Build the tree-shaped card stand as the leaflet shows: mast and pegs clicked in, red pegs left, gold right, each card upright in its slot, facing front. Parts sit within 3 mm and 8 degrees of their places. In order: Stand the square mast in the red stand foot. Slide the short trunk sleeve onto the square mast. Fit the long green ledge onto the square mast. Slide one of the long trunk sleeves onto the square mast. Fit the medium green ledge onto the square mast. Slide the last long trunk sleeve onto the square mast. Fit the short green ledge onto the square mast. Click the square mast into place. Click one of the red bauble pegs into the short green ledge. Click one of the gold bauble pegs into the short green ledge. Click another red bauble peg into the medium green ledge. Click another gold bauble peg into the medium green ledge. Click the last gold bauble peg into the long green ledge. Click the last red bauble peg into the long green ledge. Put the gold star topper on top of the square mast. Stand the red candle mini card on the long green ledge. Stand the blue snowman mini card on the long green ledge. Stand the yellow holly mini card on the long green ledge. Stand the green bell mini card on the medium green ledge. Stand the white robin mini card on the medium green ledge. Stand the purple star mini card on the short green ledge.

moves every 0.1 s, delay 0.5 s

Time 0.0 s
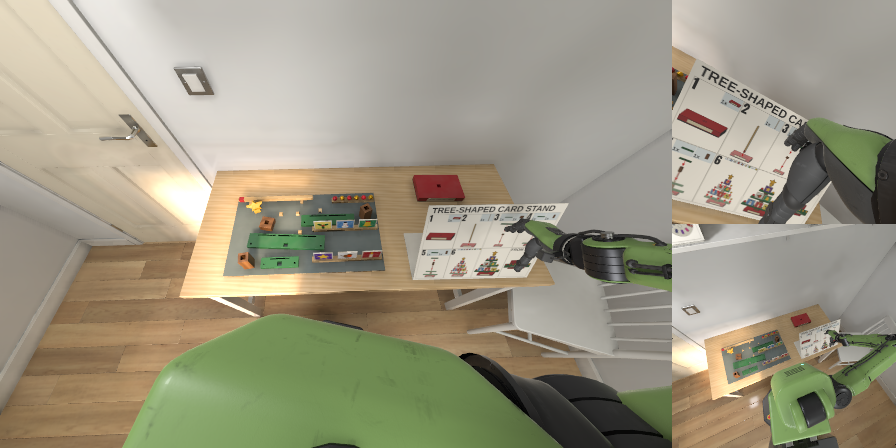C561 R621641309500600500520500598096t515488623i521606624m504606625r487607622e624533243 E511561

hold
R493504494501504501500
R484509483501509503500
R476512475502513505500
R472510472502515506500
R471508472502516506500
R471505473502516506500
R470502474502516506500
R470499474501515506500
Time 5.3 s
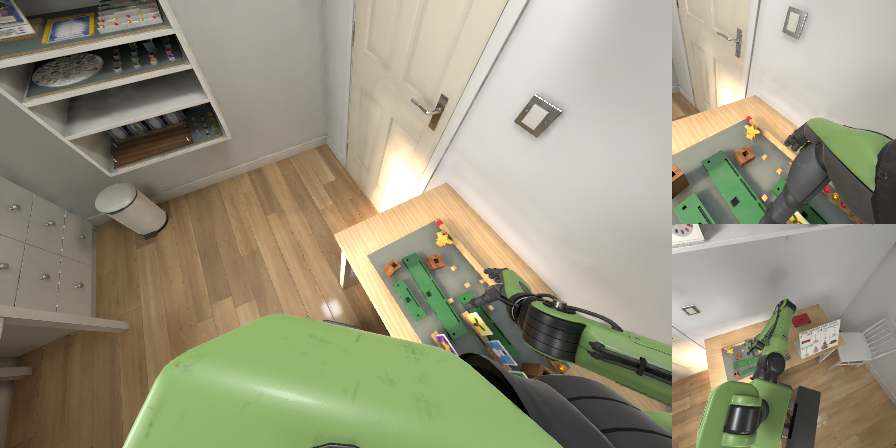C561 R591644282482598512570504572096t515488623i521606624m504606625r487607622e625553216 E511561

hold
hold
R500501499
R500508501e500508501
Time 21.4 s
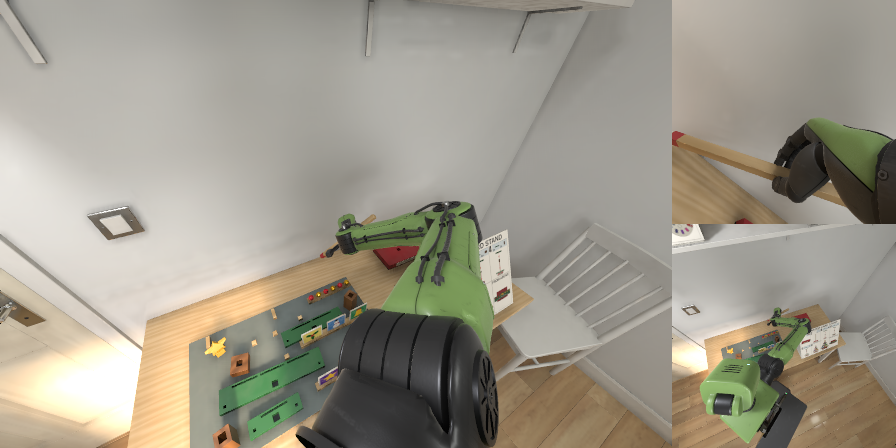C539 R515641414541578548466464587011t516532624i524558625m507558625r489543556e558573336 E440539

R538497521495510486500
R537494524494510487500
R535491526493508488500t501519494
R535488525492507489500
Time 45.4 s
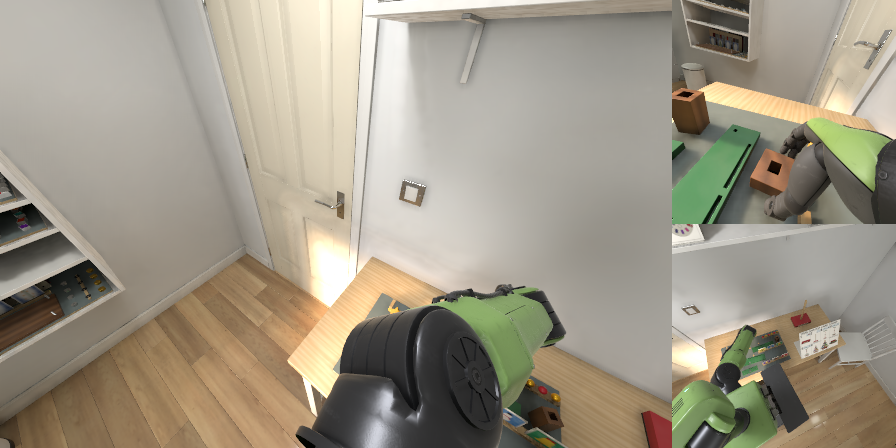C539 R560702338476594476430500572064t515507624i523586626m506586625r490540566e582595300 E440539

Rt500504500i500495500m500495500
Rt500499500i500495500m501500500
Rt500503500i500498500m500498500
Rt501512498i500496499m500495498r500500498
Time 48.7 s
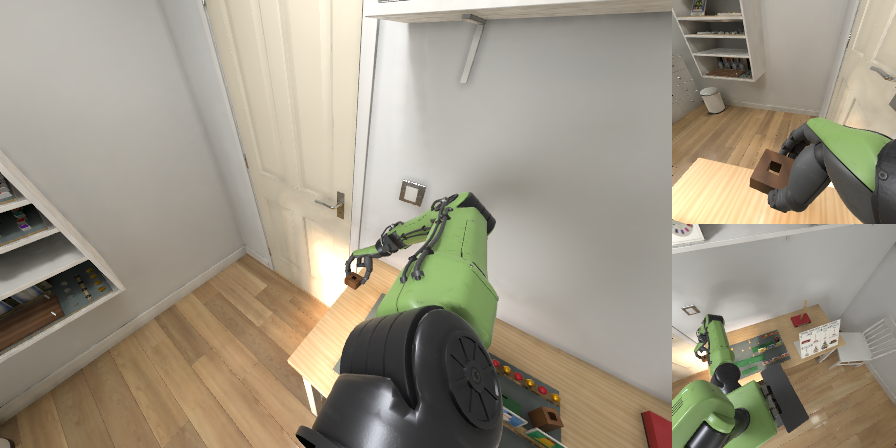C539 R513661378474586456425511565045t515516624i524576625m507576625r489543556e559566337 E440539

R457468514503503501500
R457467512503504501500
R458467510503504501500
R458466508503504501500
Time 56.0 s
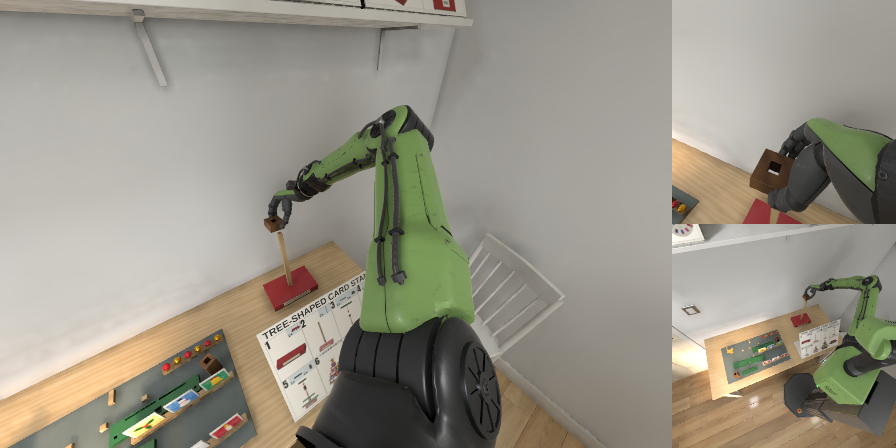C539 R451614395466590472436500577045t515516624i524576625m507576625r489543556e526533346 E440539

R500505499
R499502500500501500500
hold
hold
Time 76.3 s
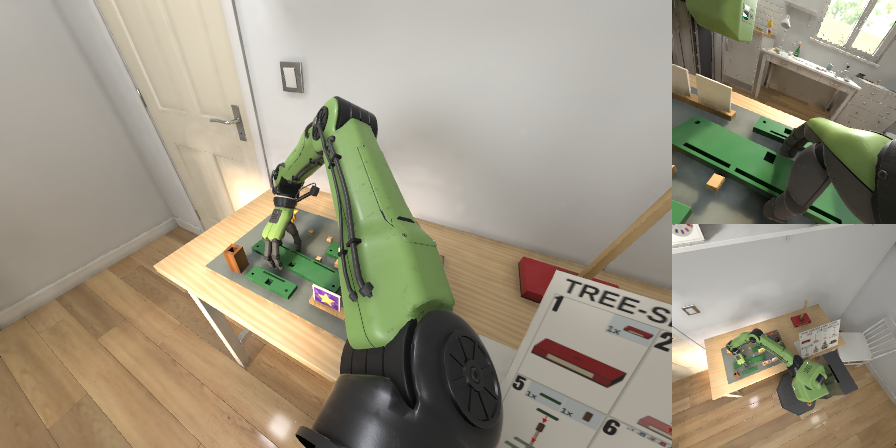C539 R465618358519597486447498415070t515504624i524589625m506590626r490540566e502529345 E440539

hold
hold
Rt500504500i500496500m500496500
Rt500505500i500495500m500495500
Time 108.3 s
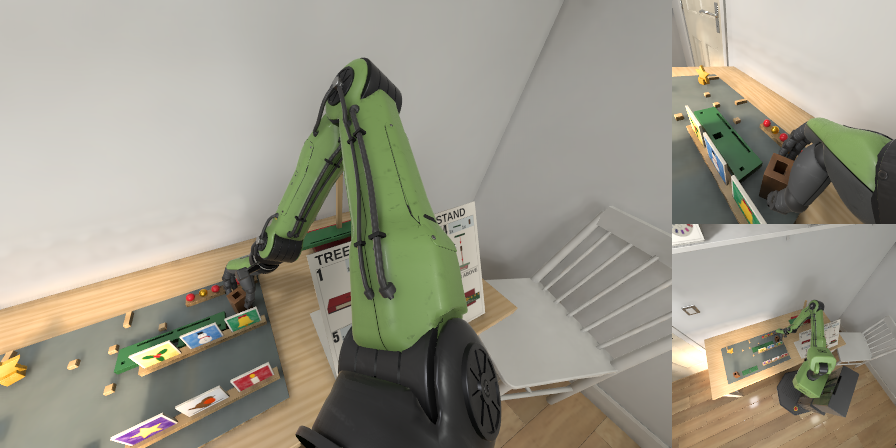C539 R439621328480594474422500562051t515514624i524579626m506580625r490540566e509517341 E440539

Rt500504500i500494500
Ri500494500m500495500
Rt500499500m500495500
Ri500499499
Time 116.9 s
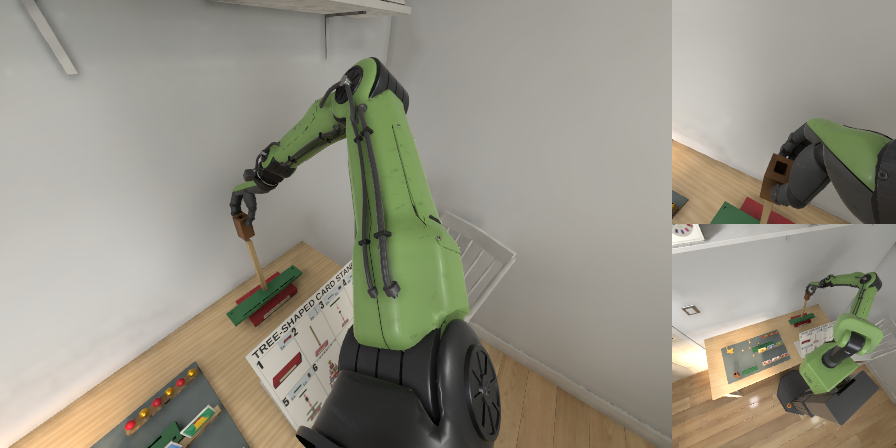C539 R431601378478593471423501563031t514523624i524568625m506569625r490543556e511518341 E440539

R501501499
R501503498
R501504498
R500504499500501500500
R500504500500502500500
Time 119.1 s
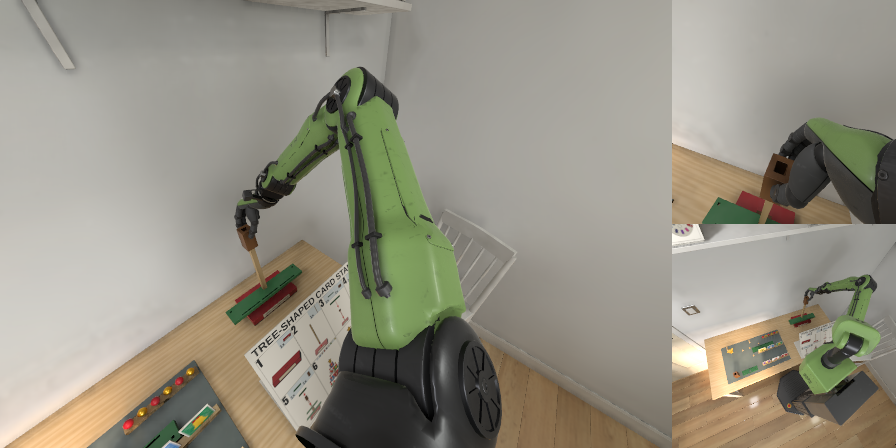C539 R431610377477594475428501569031t514523624i524568625m506569625r490543556e508520342 E440539

R499523500t504520495e499522500
R499523500e499522500
R499522500e499522500
R499524500e499522500
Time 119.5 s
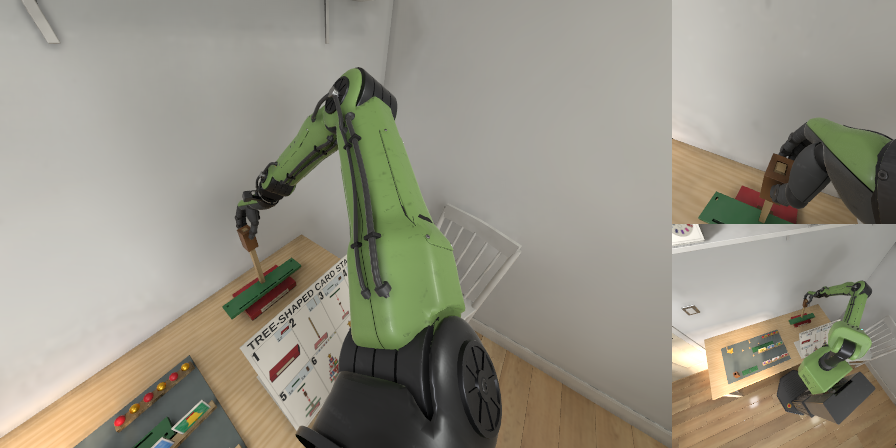C539 R431612377478594476428501570031t514523624i524568625m506569625r490543556e508520342 E440539

R499524500e499522500
R499524500e499522500
R499522500e500522500
R499522500e500522500
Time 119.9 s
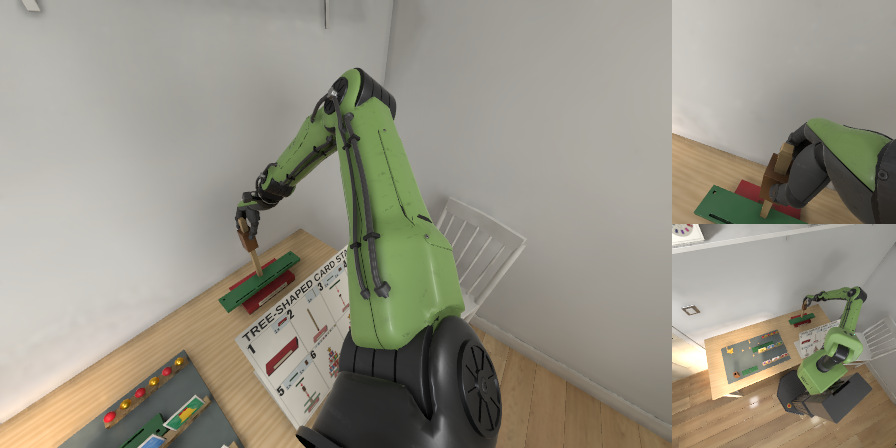C539 R431612377478594476428501570031t515523624i524568625m506569625r490543556e508520342 E440539

R500523500e499523500
R500524500e499522500
R499524500e499522500
R499523500e498522500
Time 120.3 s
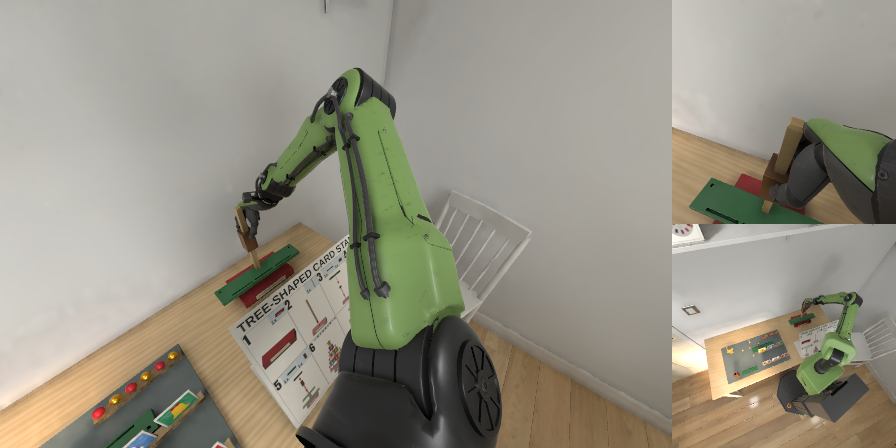C539 R431612377478594476428501570031t515523624i524568625m506569625r490543556e508520342 E440539

R499523500t502520495e499522500
R499523500e499522500
R499521500e500522500
R499517500e502521500
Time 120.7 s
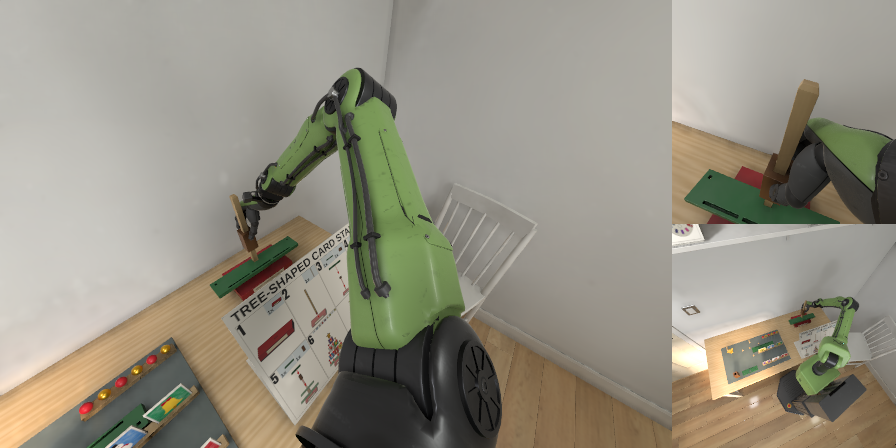C539 R431612377478594476428501570031t515523624i524568625m506569625r490543556e508520342 E440539

R500512500e501515500
R500507500e500508500
hold
hold
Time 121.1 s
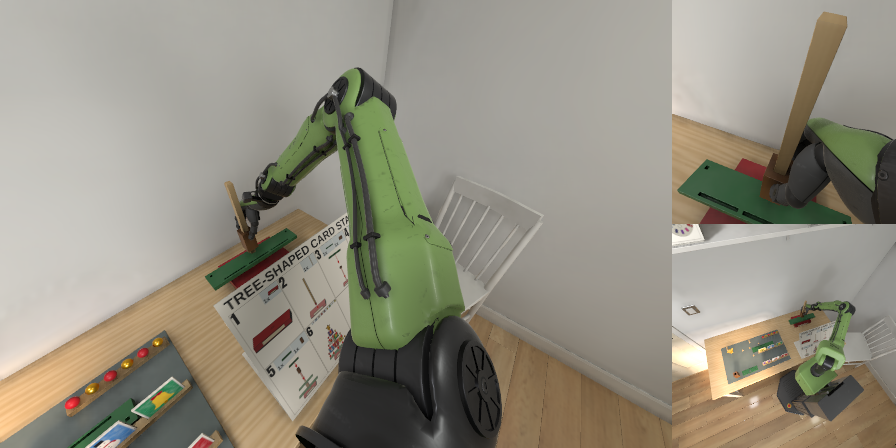C539 R431611377478594476428501570031t515523624i524568625m506569625r490543556e508520342 E440539

hold
hold
Rt501512497i499493498m500495498
Rt500502500i500499500m500499500
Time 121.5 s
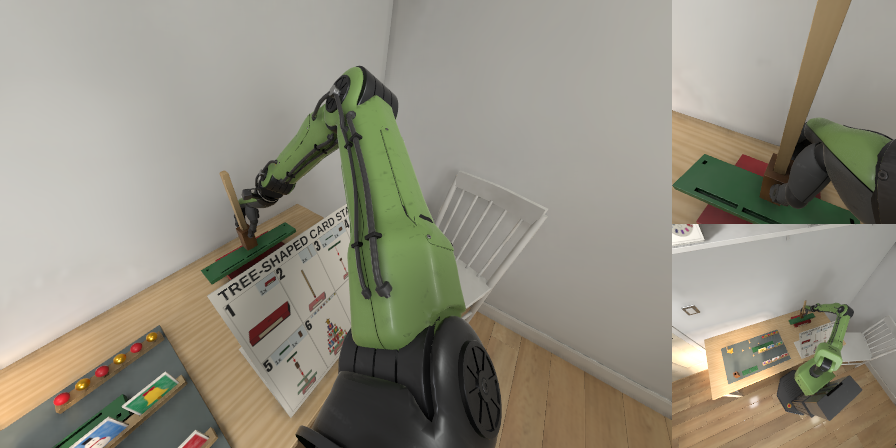C539 R431610377477594475428500569031t515523624i524568625m506569625r490543556e508520342 E440539

Rt500499500i500501500m500501500
Rt500498500i500503500m500503500
Rt500497500i500504500m500504500
Rt500494500i500508500m500506500r500499502
Rt500493500i500509500m500508500r500499505
Rt500495500r500497506
Ri500503500r500498506
Rr500499505
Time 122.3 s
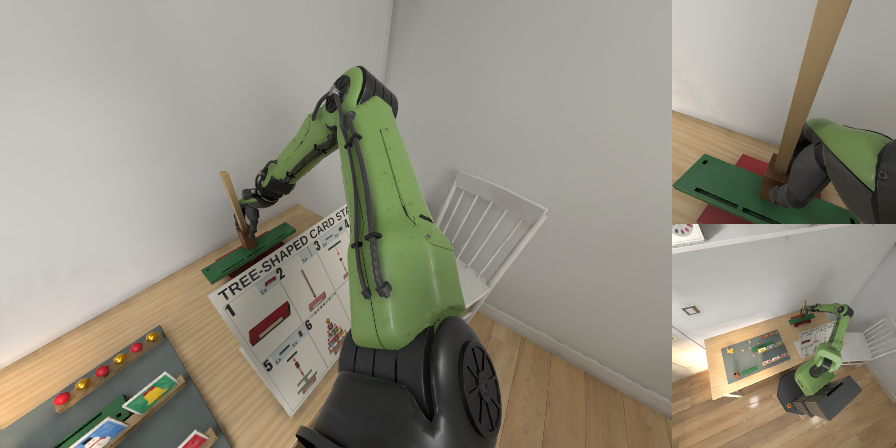C539 R431610377477594475428501569036t515520624i524571626m506571625r490543556e508520342 E440539

Rr500500504
hold
hold
hold
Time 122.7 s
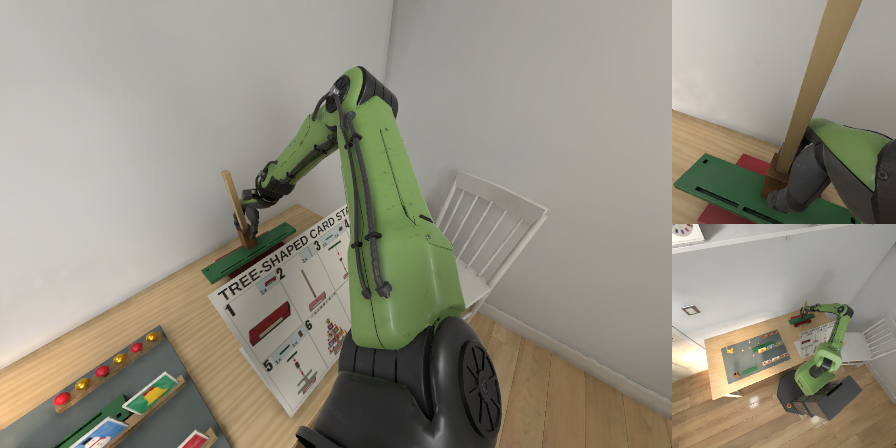C539 R431610377477594475428501569051t515514624i524580626m506579625r490541561e508520342 E440539

R504493504499499502500
R508485509498497503500
R513477513497496505500
R516471515496494505500
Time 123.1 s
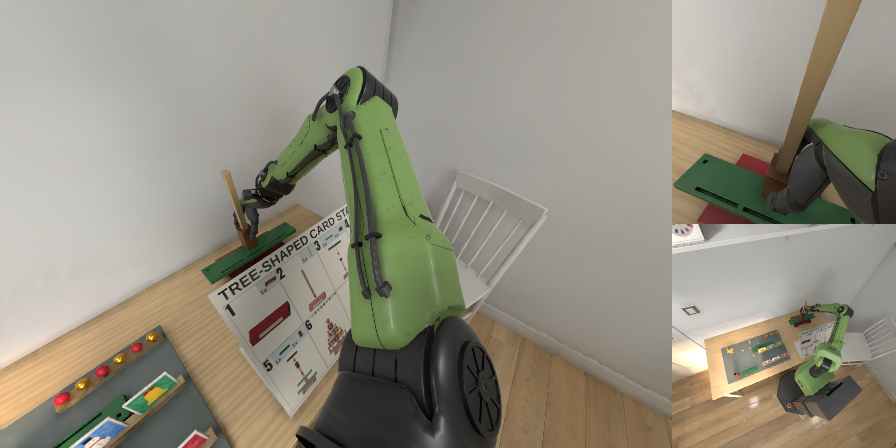C539 R431610377477594475428501569052t515513624i524580626m506580625r490540566e508520342 E440539

R520471513496491505500
R522476509497488504500
R523484502500485504500
R521490496502483505500
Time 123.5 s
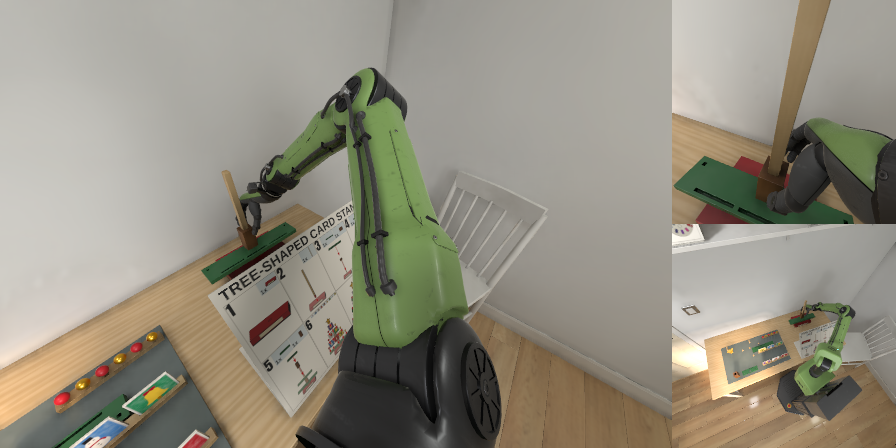C539 R434604380474592472425499567052t515513624i524580626m506580625r490540566e515521343 E440539

R518493491502483505500
R515494488502483505500
R512493485503483506500
R510491483503484507500
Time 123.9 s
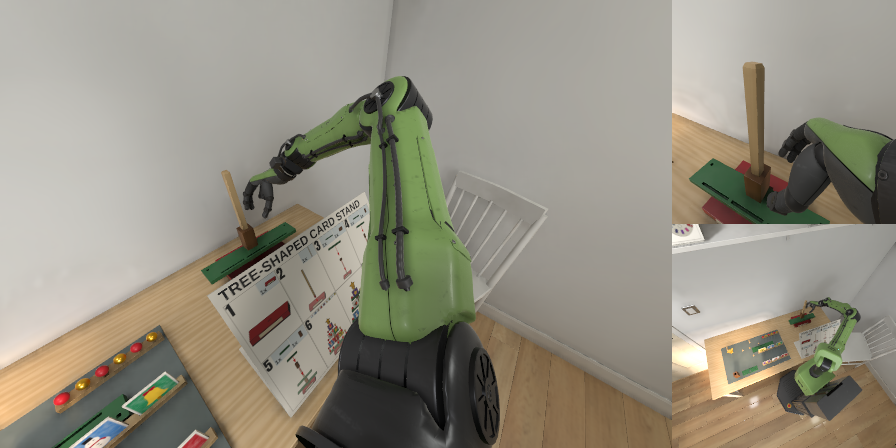C539 R443594384473589464415496553052t515513624i524580626m506580625r490540566e525524343 E440539

R507488480502484507500
R504485476501484507500
R501483471501484506500
R500482468501483506500
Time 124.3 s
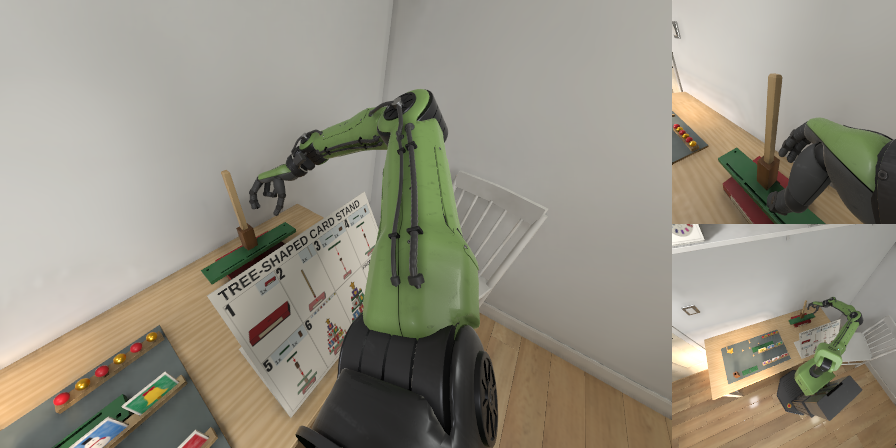C539 R450591379475589461405486529052t515513624i524580626m506580625r490540566e532528344 E440539

R499481464501483506500
R499481461500483505500
R500481460500483505500
R501482459501483505500
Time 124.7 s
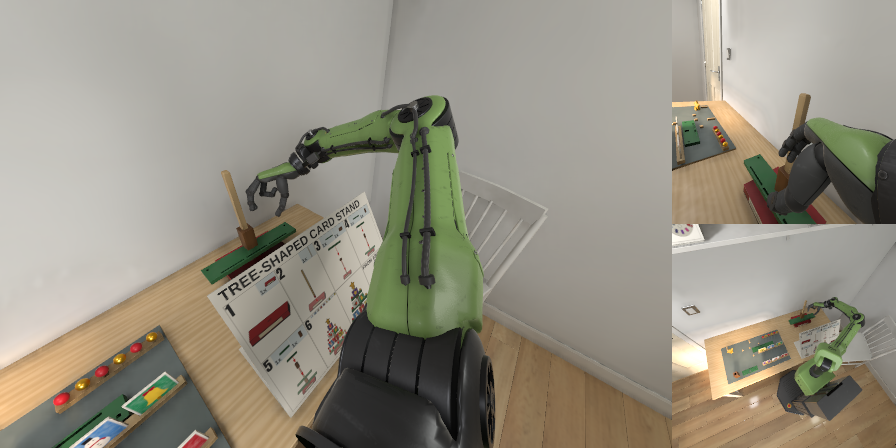C539 R452585369476587458403476506052t515513624i524580626m506580625r490540566e536528343 E440539

R504483460501483505500
R506484462501483505500
R509485467501483506500
R511487473501485506500
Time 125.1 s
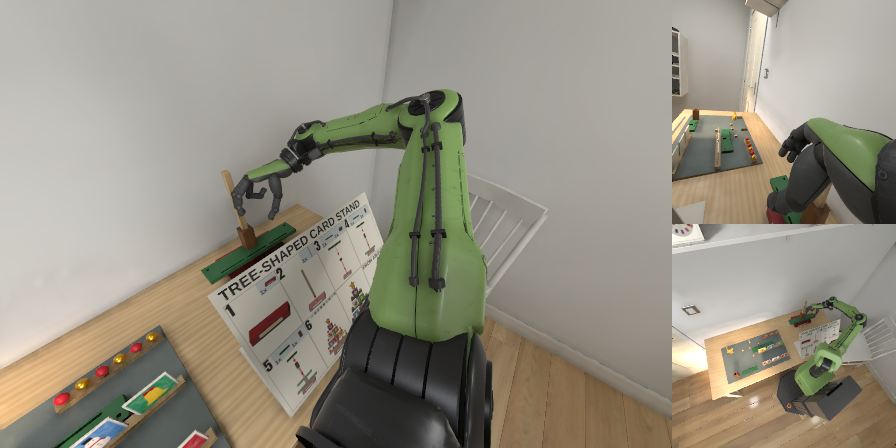C539 R451577353480586453407468481052t515513624i524580626m506580625r490540566e538526341 E440539

R507493484500491504500
R503498494
R501500499500499500500
hold
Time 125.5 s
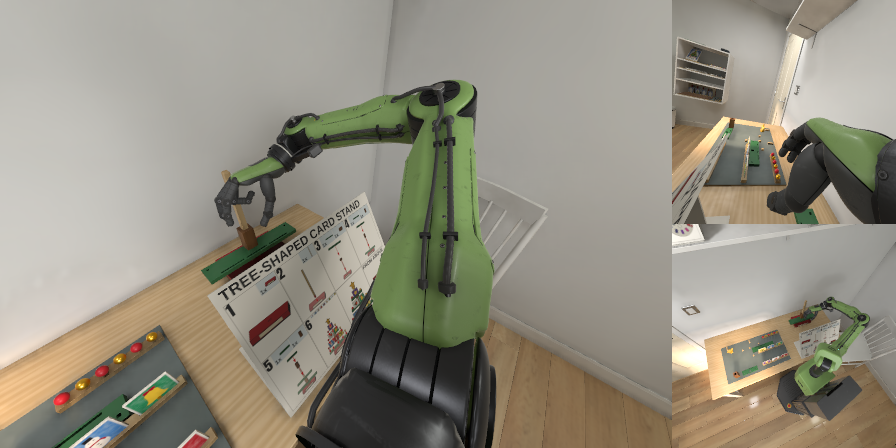C539 R454570336485586451418462457052t515513624i524580626m506580625r490540566e540523339 E440539

hold
hold
B500500505
B500500512
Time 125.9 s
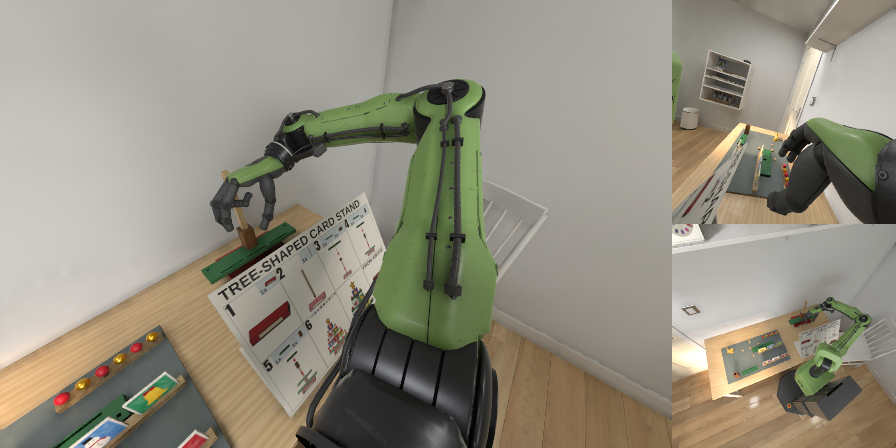C539 R456568332486586451423459450052t515513624i524580626m506580625r490540566e541523339 E440539

B500500522
B500500531
R499500499 B500500540
B500500547
B500500554
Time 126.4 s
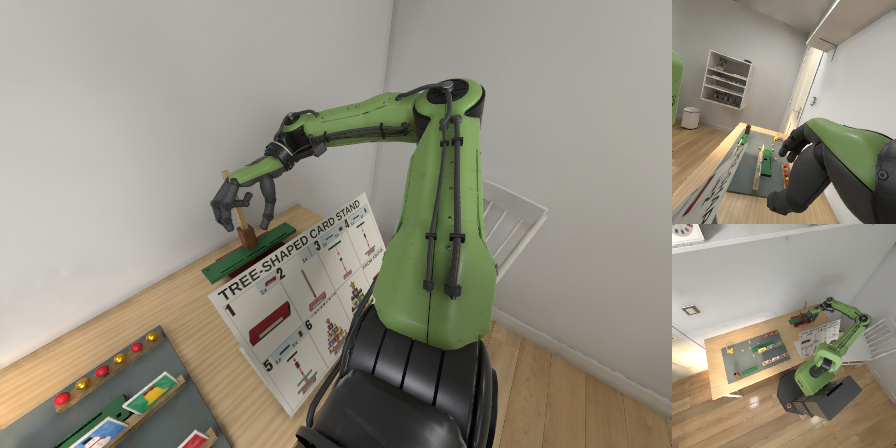C539 R456568332487586451423459450052t515513624i524580626m506580625r490540566e540523339 E440539

B500500561
B500500566
B500500572
B500500575
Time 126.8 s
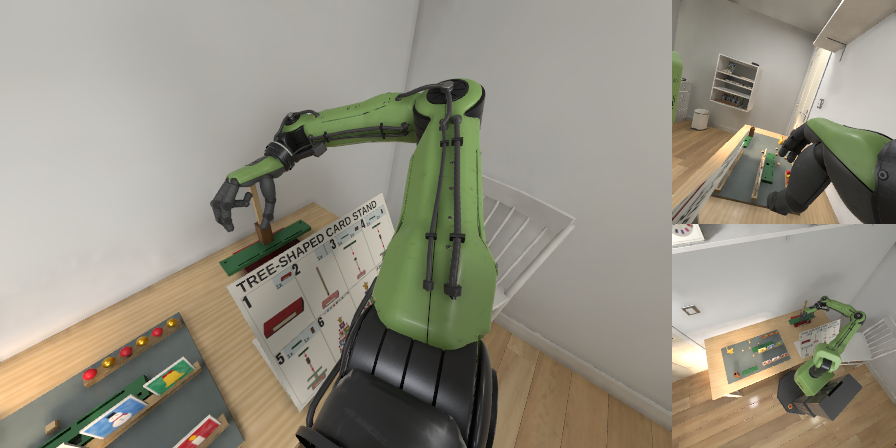C539 R456568332487586451423459450052t515513624i524580626m506580625r490540566e539523340 E440539

B500500579
R499500499 B500500581
B500500582
B500500582
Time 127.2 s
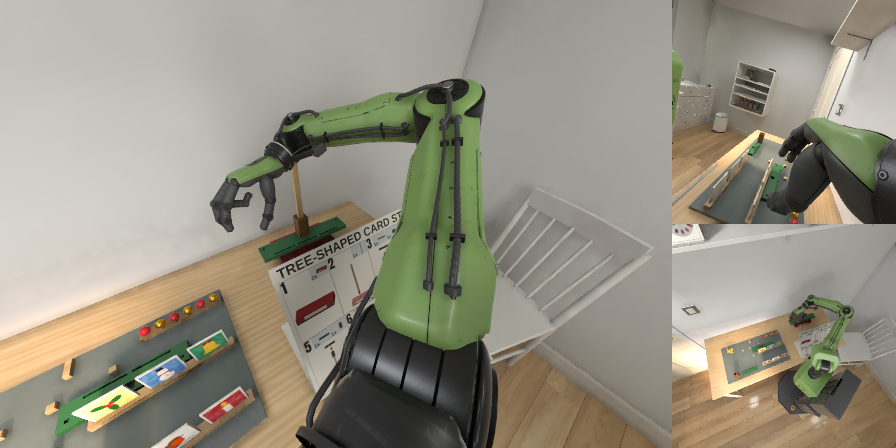C539 R456568332487586451423459450052t515513624i524580626m506580625r490540566e538522340 E440539

B500500582
B500500580
B500500577
B500500574
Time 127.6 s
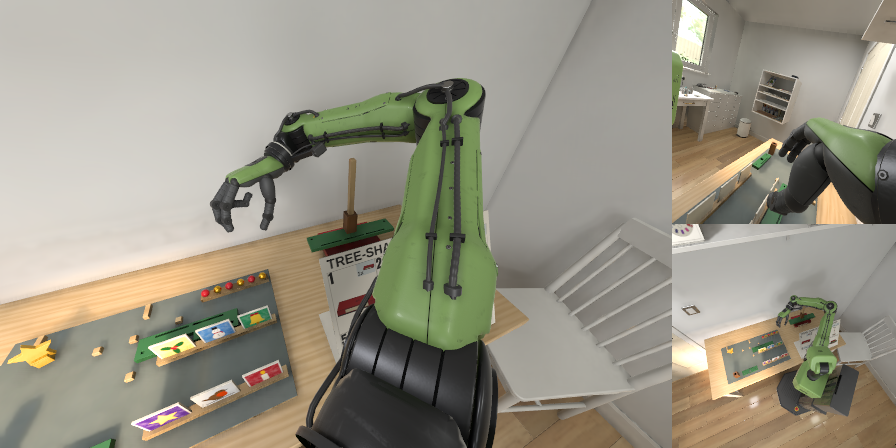C539 R456568332487586451423460450052t515513624i524580626m506580625r490540566e538522340 E440539

B500500569
B500500563
B500500556
B500500550
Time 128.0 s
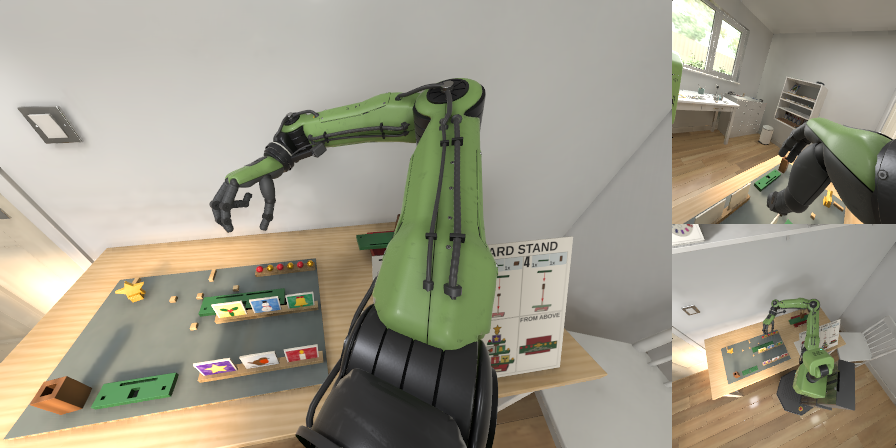C539 R456568332487586451423460450052t515513624i524580626m506580625r490540566e538522340 E440539

B500500542
B500500533
R501499500 B500500525
R501499501 B500500517
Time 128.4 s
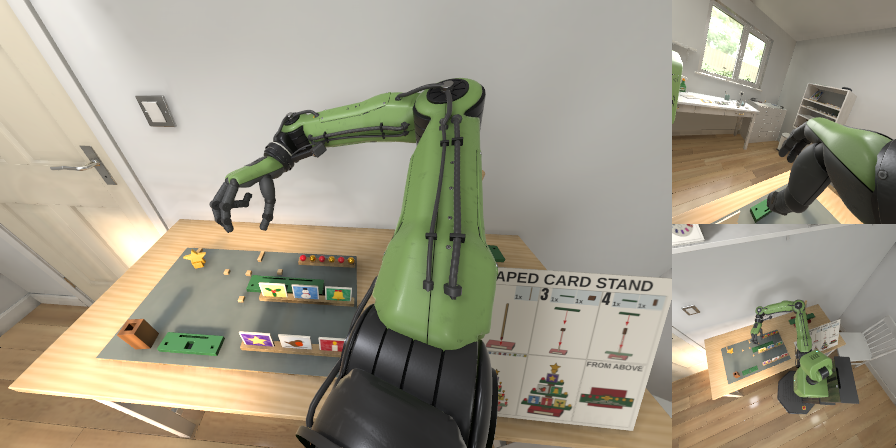C539 R456568332487586451423460450052t515513624i524580626m506580625r490540566e539522339 E440539

B500500508
hold
hold
B500500500
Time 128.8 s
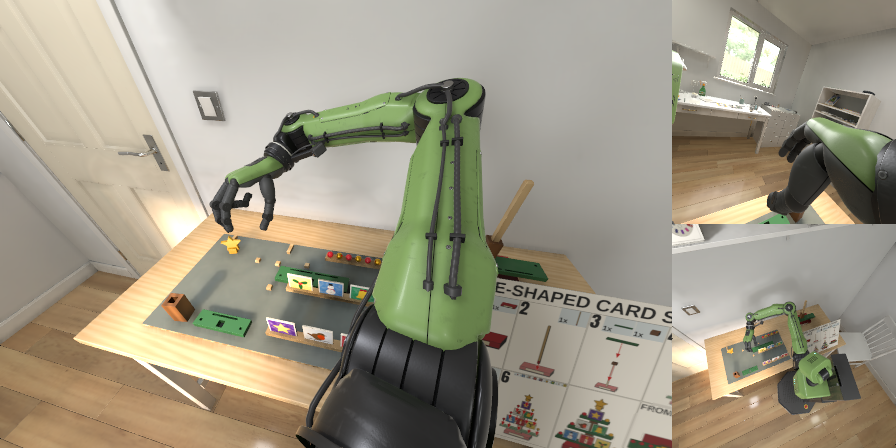C539 R456568332487586451423460450052t515513624i524580626m506580625r490540566e540522339 E440539

R500504500e500504500
R500511500e500511500
R500519500e500518500
R500524500e499522501
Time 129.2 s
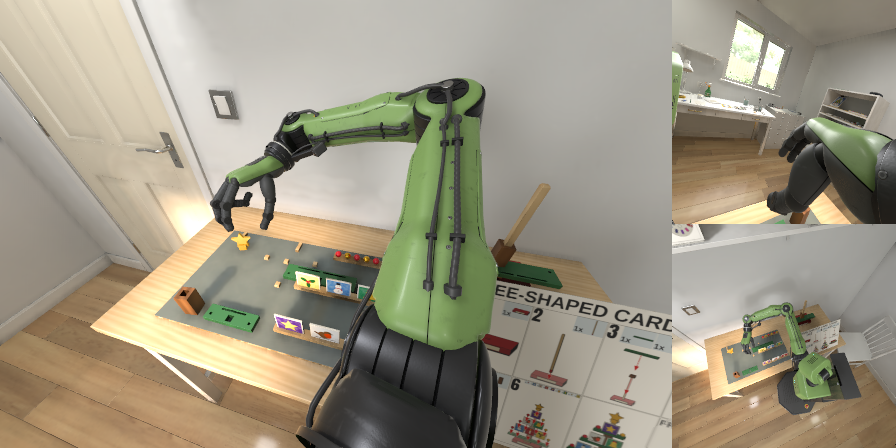C539 R456568332487586451423460450052t515513624i524580626m506580625r490540566e541522339 E440539

R500525499e499523501
R500523499e500522500
R500517500e501520499
R500508500e501512499
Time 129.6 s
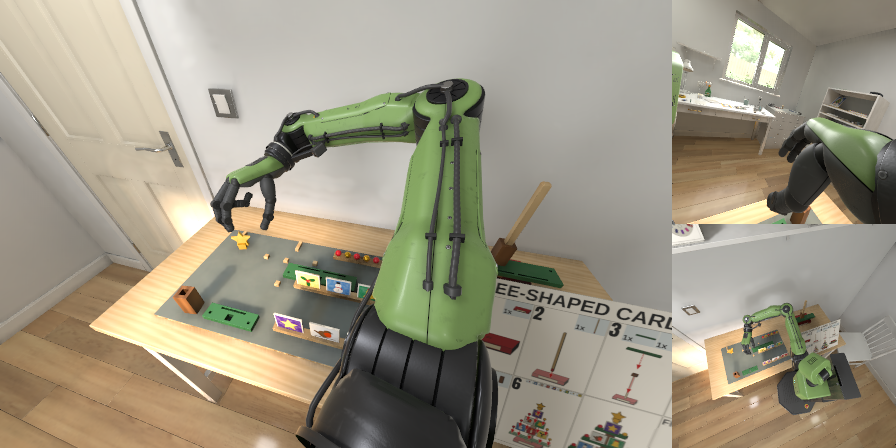C539 R456568332487586451423460450052t515513624i524580626m506580625r490540566e541524339 E440539

hold
hold
hold
hold
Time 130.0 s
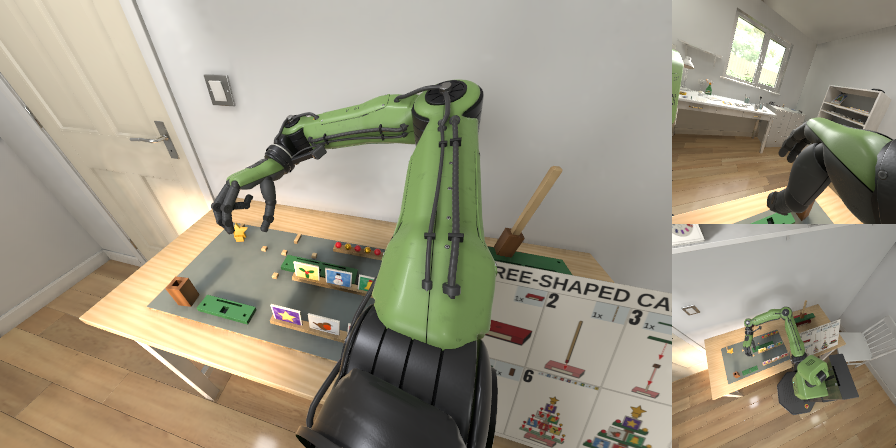C539 R456569332487586451423459450052t515513624i524580626m506580625r490540566e541524339 E440539

R511505508499494503500t500498500i500502500m500503501
R522509516498489507500t500495500i500505500m500505501
R528511520498487509500
R530511519497487509500m500503500
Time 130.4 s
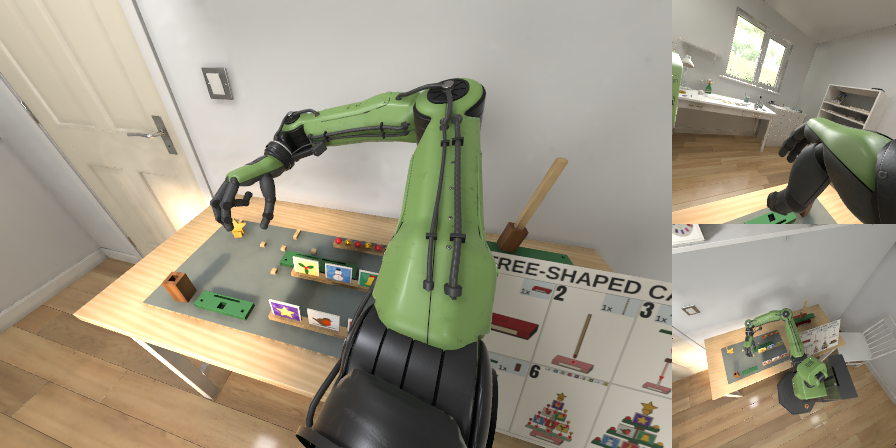C539 R456568332486586451423459450052t515513624i524580626m506580625r490540566e541522339 E440539

R532511517497488509500
R533511516497488510500
R533511515497489510500
R531509513497491510500
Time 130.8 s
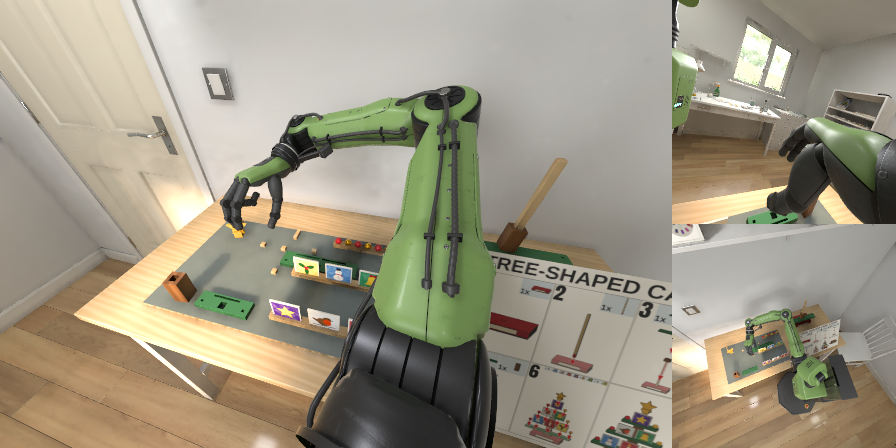C539 R462570337486584448432454444058t515511624i524583626m506583626r490540566e542528341 E440539

R519505507498494506500
hold
hold
hold
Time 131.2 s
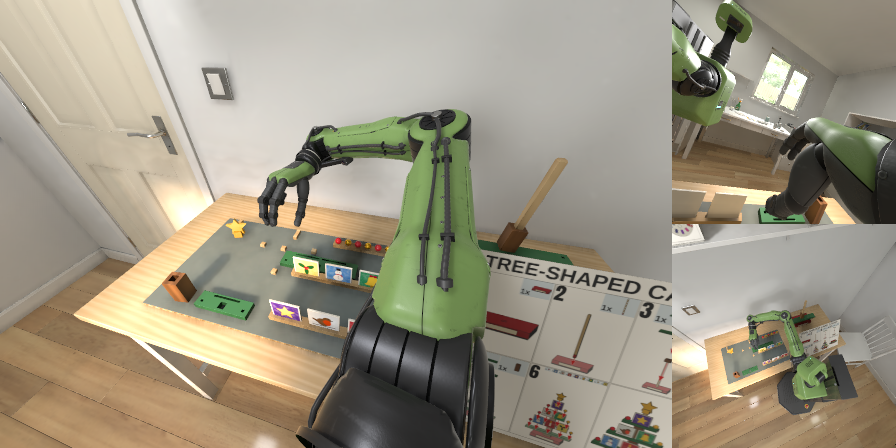C539 R475575344483579442450442436062t514509624i524585626m506585626r490540566e543536343 E440539

R498516500500502498500
R497533500500504497500
R498543499500504496500
R499545499501505496500
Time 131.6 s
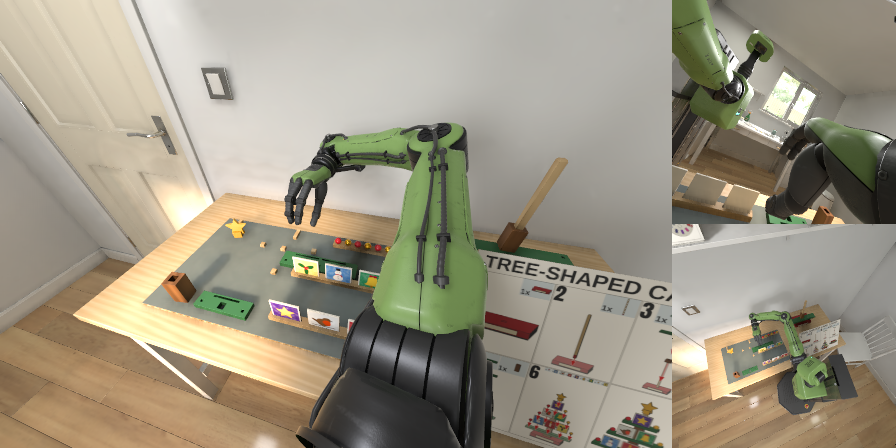C539 R482576346481577438459437434062t515509624i524585626m506585626r490540566e544538343 E440539

R500544499502505498500
R501541499503505501500
R500535499504505502500
R500528500504504502500
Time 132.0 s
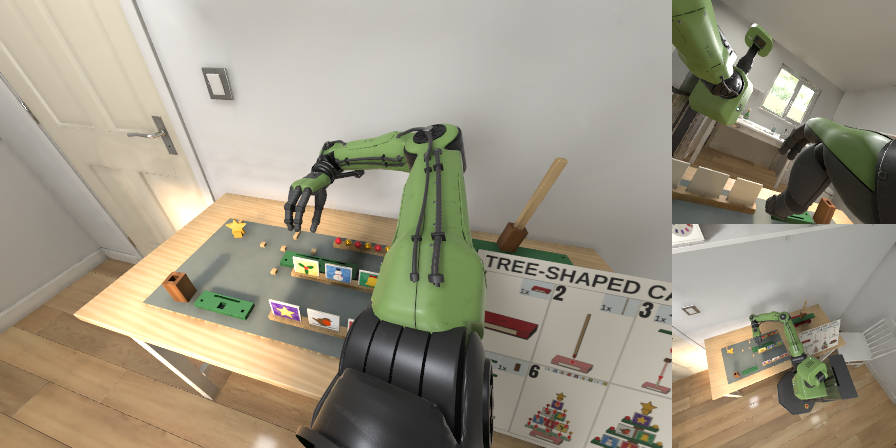C539 R481586346481577439455438436062t515509624i524585626m506585626r490540566e542540344 E440539

R500521500504503502500
R500517500504503502500
R499513500503502502500
R500510499502502501500
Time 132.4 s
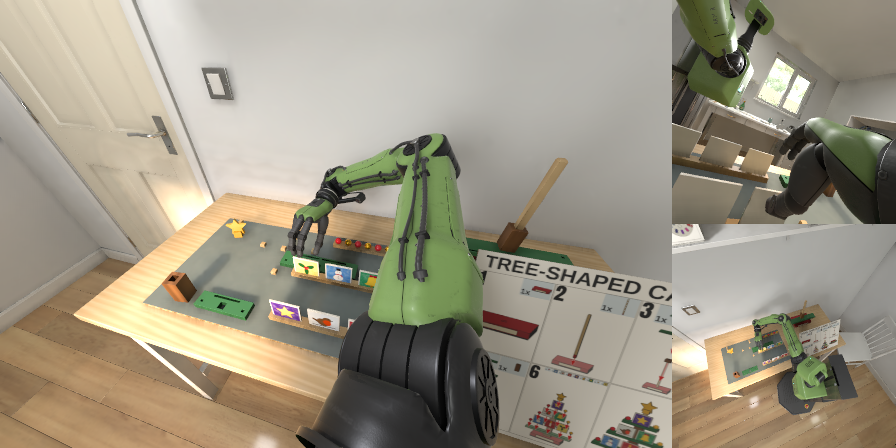C539 R481604346478579442449440438062t515509624i524585626m506585626r490540566e542546345 E440539

R500506500
hold
Rt500498500
hold
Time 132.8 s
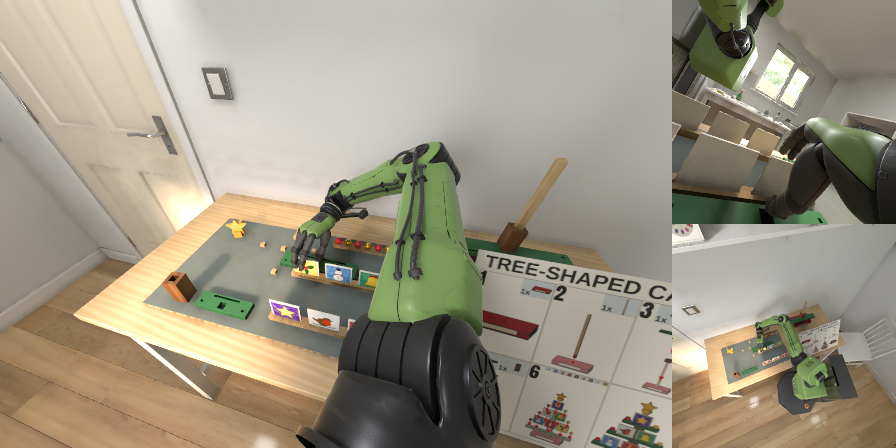C539 R481613346473581448448442437062t515509624i524585626m506585626r490540566e543548345 E440539

hold
R496500499501501500500t499497500
R492500499502501501500t499496500
R489501499503502501500
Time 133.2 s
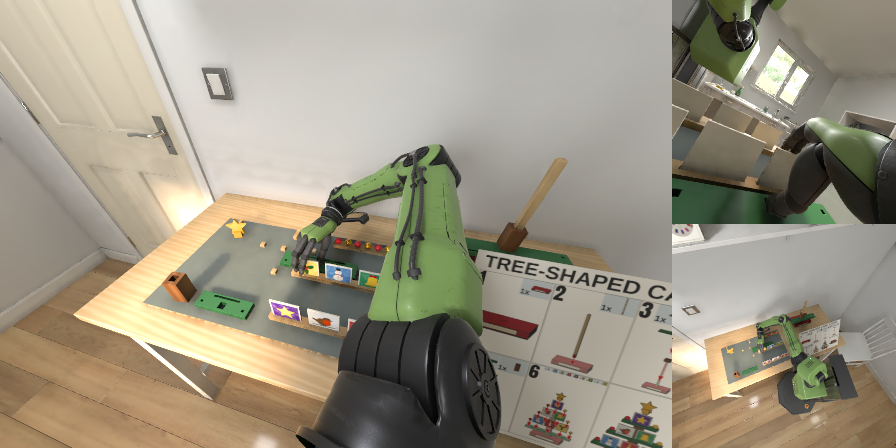C539 R481615346472582450447443437060t516511624i524585626m506585626r490540566e543549345 E440539

R485501500504503500500
R482501501506504500500t495498500
R480501502507505501500
R479501503508505502500t495498500
R479501503508505502500t495499500
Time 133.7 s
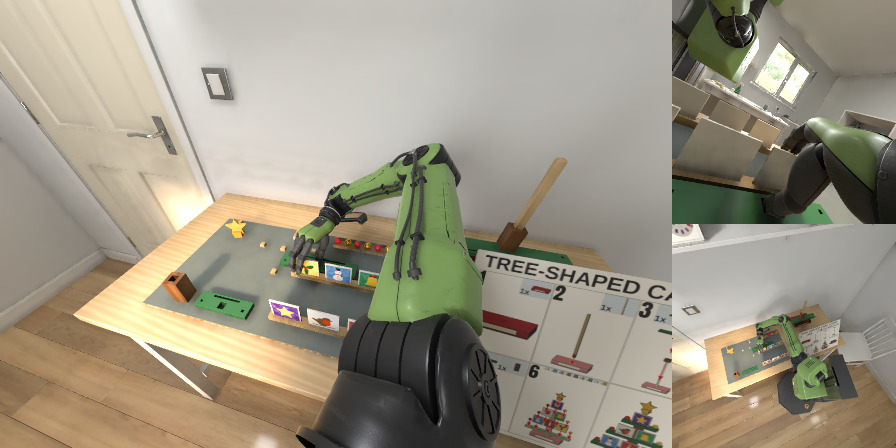C539 R478615346471583453446445436062t518509624i524585626m506585626r490540566e542548345 E440539

R479501503508506502500
R479502503508506502500
R480501503508507503500
R480501503508507503500t497502500
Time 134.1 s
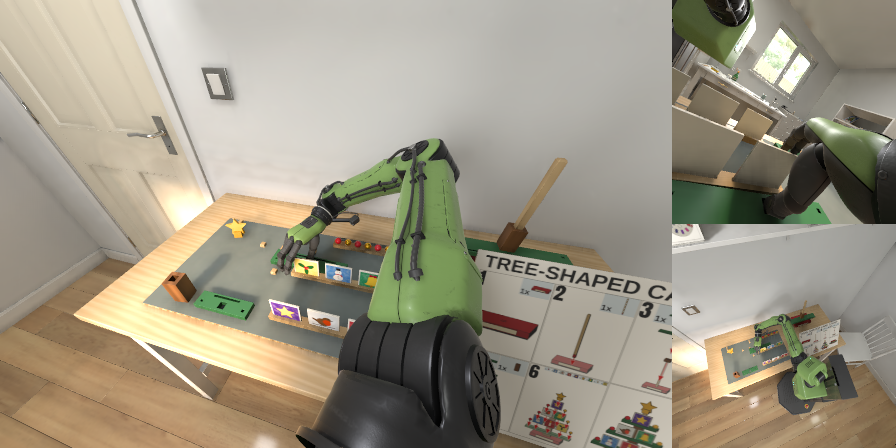C539 R470616347468587463442451435063t517507625i524585626m506585626r490540566e541545346 E440539

R480501503508507503500
R481501503509507504500
R484501502507507505500t499502499
R487500502506506504500t500502499
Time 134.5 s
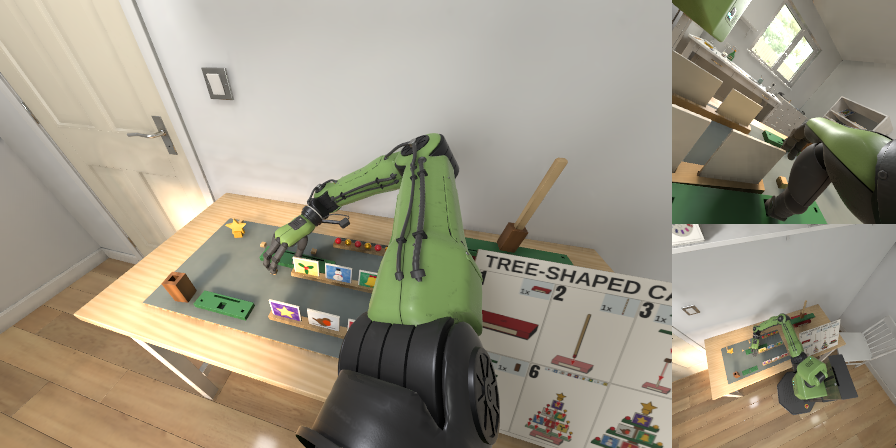C539 R461616349463590477437458435064t514506625i524585626m506585626r490540566e541543345 E440539

R490500502504505504500t501502499
R492500501503504503500t501502500
R496500501502503502500
Rt501502501
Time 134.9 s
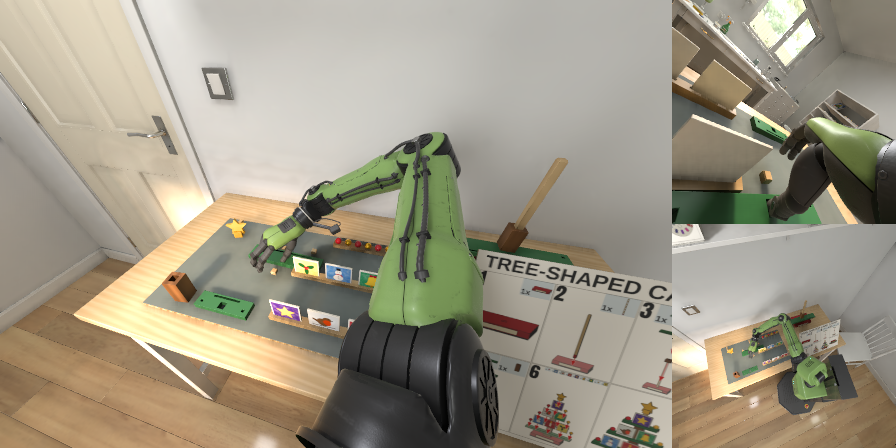C539 R453617351457590492432462437063t512507624i524585626m506585626r490540566e542544345 E440539

hold
Rt501501500
hold
Rt501500500
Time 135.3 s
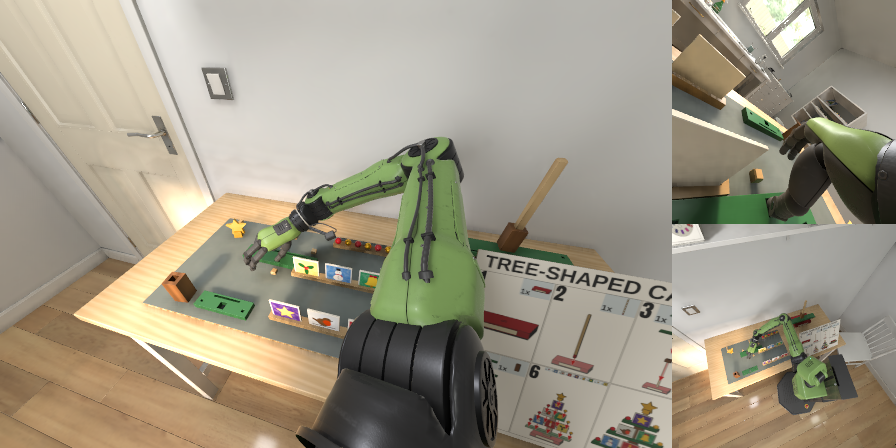C539 R450617352453588500430462439061t514509624i524585626m506585626r490540566e543545345 E440539

R500498499500499500500
R500491500498498500500
R500483500497496500500
R499473501496495500500
R501466502495493499500
R506466507496492497500
R513471513498490494500t500499500
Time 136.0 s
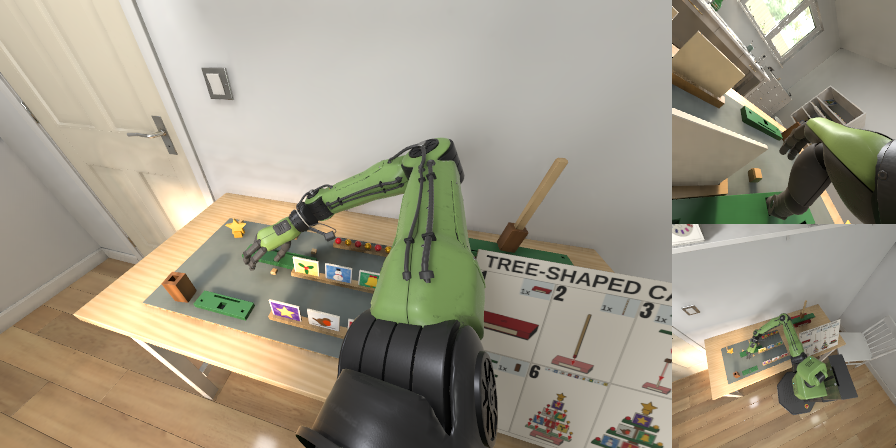C539 R450616352453588499431462439062t515509624i524585626m506585626r490540566e543544345 E440539

R519483519501489491500
R522495523504489489500
R522500523504489488500
R521500522504488488500
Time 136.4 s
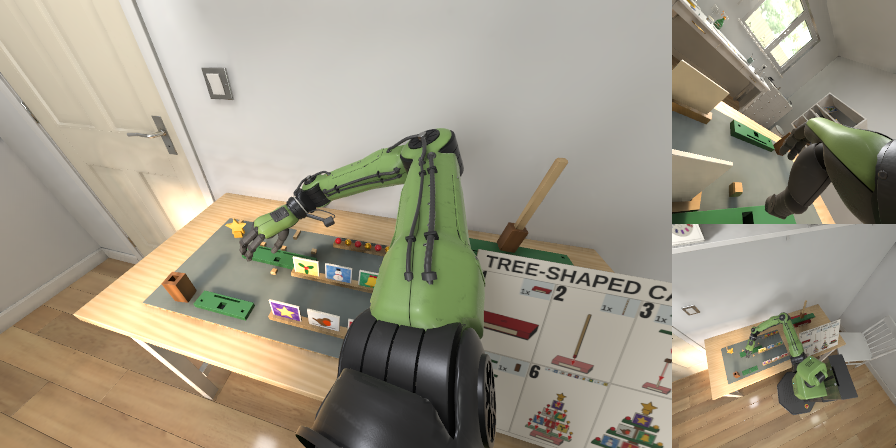C539 R450604353454588489436459435061t515509624i524585626m506585626r490540566e541538344 E440539

R518498520504487488500
R514494517504487488500
R510490514503487489500
R507488511502487490500
